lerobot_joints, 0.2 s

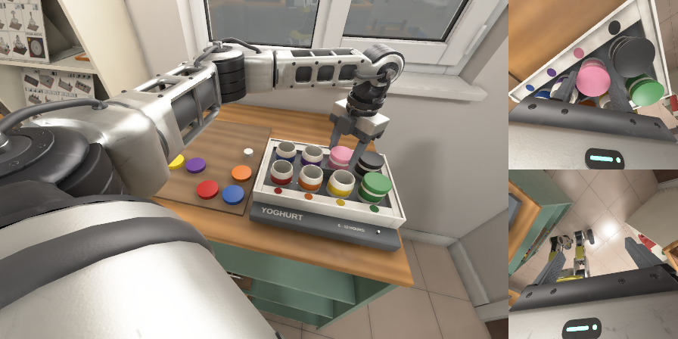R joints 150 70 -120 122 -60 102 -129, 310 -290 285, 0 0 -100, 0 -100 0, 110. L joints 86 32 -85 75 -94 92 29, 536 180 108, 0 0 -100, -24 -97 0, 57. Torso joints 390. Base. Head 46 45. Camera 97 58 445, 49 50 -71, 72 -70 0
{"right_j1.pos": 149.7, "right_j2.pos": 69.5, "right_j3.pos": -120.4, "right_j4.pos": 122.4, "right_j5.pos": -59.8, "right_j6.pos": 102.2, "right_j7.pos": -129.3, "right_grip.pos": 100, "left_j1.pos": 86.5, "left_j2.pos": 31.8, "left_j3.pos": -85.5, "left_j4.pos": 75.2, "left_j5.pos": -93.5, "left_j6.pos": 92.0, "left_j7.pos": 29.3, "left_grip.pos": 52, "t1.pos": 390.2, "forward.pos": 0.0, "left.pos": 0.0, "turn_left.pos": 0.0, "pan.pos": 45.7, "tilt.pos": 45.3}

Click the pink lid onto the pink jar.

{"right_j1.pos": 149.7, "right_j2.pos": 69.5, "right_j3.pos": -120.4, "right_j4.pos": 122.4, "right_j5.pos": -59.8, "right_j6.pos": 102.2, "right_j7.pos": -129.3, "right_grip.pos": 100, "left_j1.pos": 86.1, "left_j2.pos": 31.8, "left_j3.pos": -85.6, "left_j4.pos": 75.1, "left_j5.pos": -93.7, "left_j6.pos": 91.6, "left_j7.pos": 29.3, "left_grip.pos": 66, "t1.pos": 390.3, "forward.pos": 0.0, "left.pos": 0.0, "turn_left.pos": 0.0, "pan.pos": 45.7, "tilt.pos": 45.3}
